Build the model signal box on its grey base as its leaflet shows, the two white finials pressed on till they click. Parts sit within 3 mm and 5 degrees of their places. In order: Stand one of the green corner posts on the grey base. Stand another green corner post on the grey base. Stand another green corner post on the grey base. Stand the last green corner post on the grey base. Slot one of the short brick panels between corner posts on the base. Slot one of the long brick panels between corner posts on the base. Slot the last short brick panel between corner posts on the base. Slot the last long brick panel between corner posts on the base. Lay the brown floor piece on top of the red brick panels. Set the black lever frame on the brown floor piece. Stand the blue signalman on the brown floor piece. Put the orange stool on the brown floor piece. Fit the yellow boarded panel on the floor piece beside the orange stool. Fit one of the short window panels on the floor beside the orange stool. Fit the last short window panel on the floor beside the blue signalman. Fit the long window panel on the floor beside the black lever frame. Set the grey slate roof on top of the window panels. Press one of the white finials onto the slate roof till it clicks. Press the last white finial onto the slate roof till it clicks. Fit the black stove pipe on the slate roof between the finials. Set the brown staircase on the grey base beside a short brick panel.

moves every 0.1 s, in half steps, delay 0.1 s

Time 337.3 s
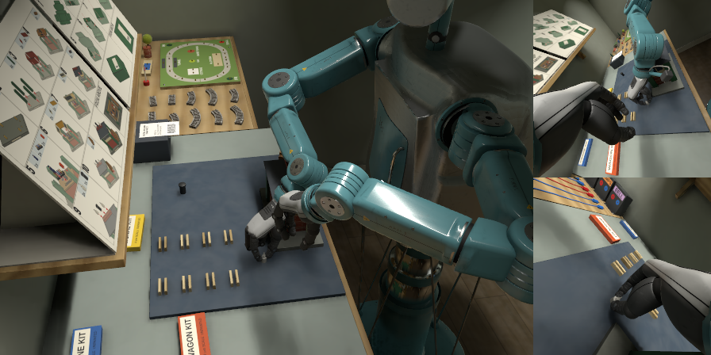C537 R496721474496600498408495460001t515534624i516556626m506544570e509661557 L512675440497600505562506422025t515473624i521433626m504433625e589633382

R501454503e490470502
R502422505500498500500t502510497m500500497e483452507
R505404512501494498500e480446517
R506398523501490498500e480444530
R508398531500484500500m500500497
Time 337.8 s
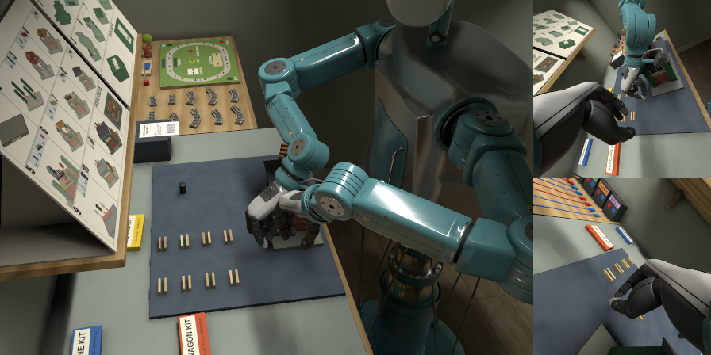C537 R497704477497600498410496457000t515536624i517554625m506544566e505650561 L512675439497600505562506422025t515473624i521433626m504433625e589633382

R514406546502478501500
R519414558502474501500
R520428569500468500500t503510497m500501499
R523440576501464498500e498464598
R524456578501464498500e505470602
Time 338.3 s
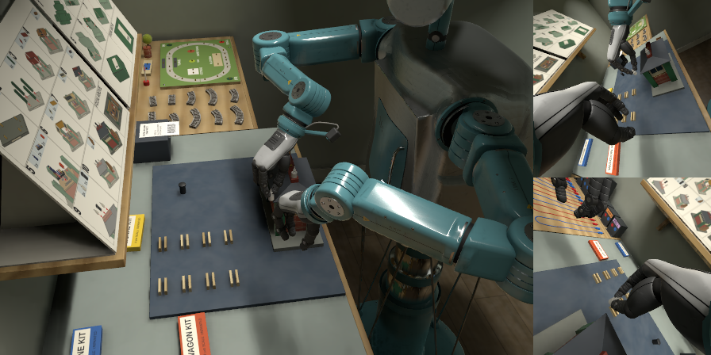C537 R500683489496600497420495440000t515536624i517554625m507544563e502641576 L512675439497600505562506422025t515473624i521433626m504433625e589633382

R526468579501464498500
R523480580501462498500
R523490580500462500500
R524502578500464500500
R524512574501466498500
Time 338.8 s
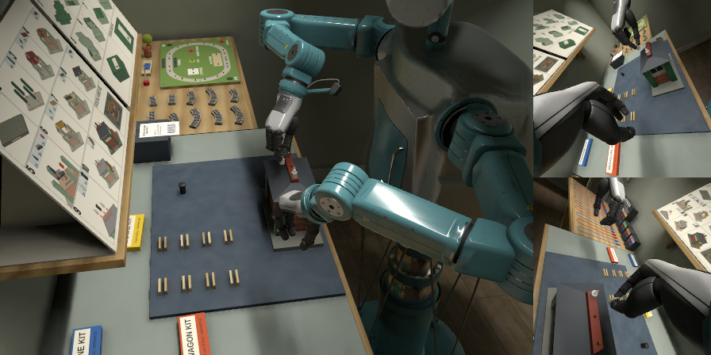C537 R508675512497600496447495415000t516536624i517554625m507545563e509637609 L512675439497600505562506422025t515473624i521433626m504433625e589633382

R518522557501474498500
R511528535501482498500
R505520516
hold
R500502500
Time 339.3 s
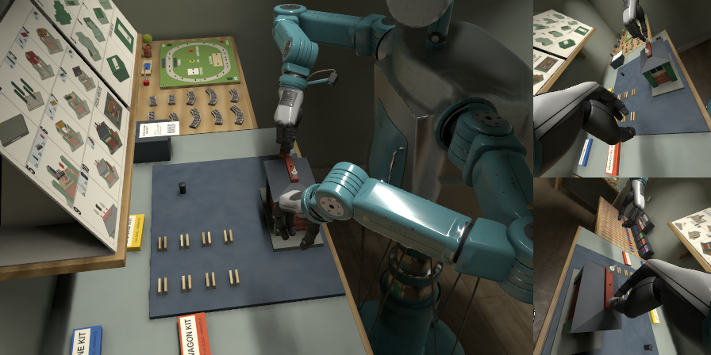C537 R511679523498600496463495407000t516536624i517554625m507545563e515640620 L512675439497600505562506422025t515473624i521433626m504433625e589633382

hold
hold
R496498498
R495496497503500499500
hold
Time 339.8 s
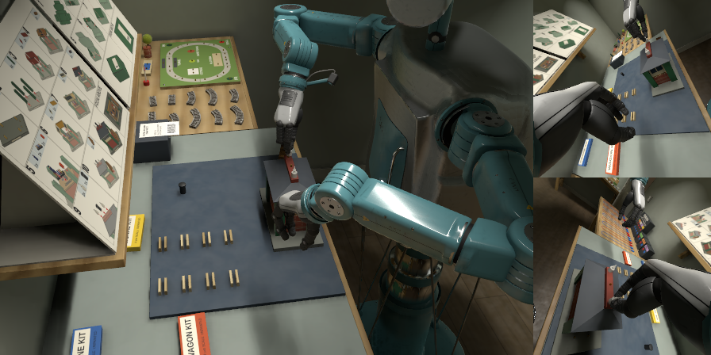C537 R511679523498600496463496407000t516536624i517554625m507545563e515639619 L512675439497600505562506422025t515473624i521433626m504433625e589633382

hold
hold
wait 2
R498504499
R498508499
R500510500
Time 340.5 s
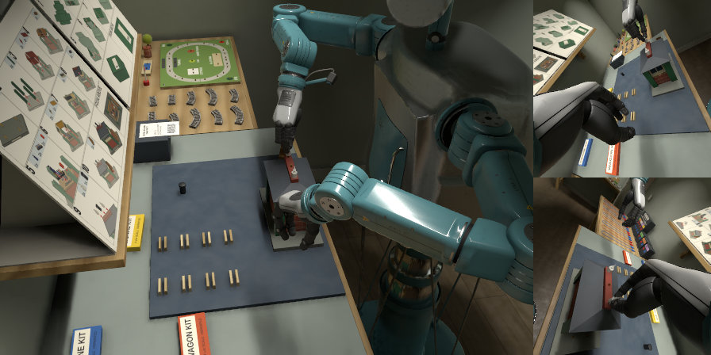C537 R510679522499600497463497407000t516536624i517554625m507545563e515639619 L512675439497600505562506422025t515473624i521433626m504433625e589633382

R500510500
hold
hold
hold
hold
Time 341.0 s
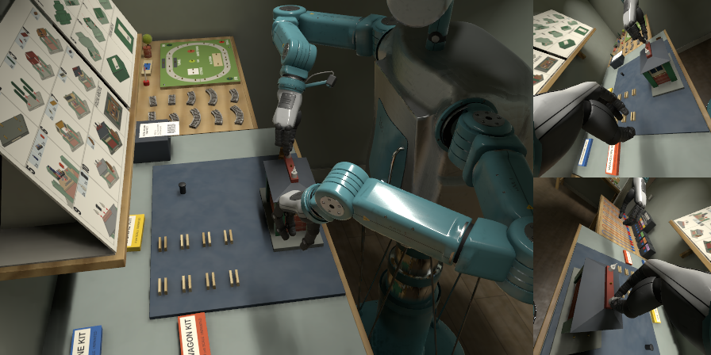C537 R510681522499600497463497407000t516536624i517553625m507545563e515640619 L512675439497600505562506422025t515473624i521433626m504433625e589633382

hold
Rt502509497i501492497
hold
R501508503
R503514504
R503518504t501508498i500493498
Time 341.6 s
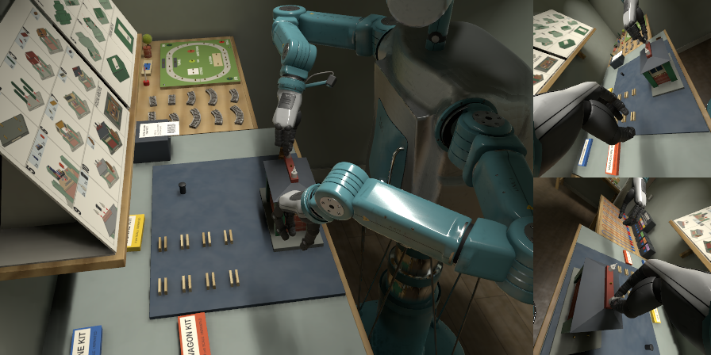C537 R510681522499600497463497407000t517536624i517554625m507545563e515641619 L512675439497600505562506422025t515473624i521433626m504433625e589633382

R503522504
Rt501506499i500495498
R501520503t500504499i501494498m500500501
R501518503
R501514503m500500503
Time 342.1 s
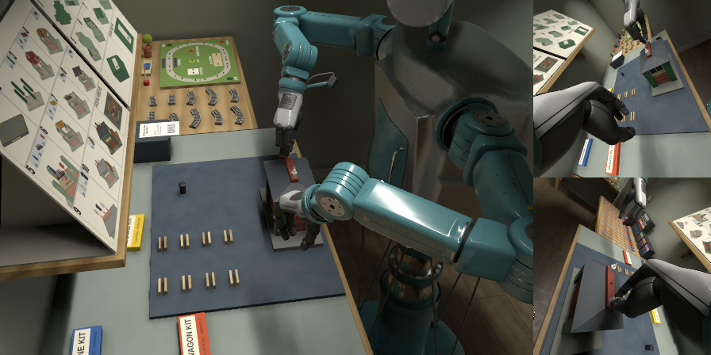C537 R511681522498600496463496407000t516536624i516554625m507545564e515641619 L512675439497600505562506422025t515473624i521433626m504433625e589633382

hold
hold
R499508502e500494500
R497500501
R498498499
R498496499t500506499
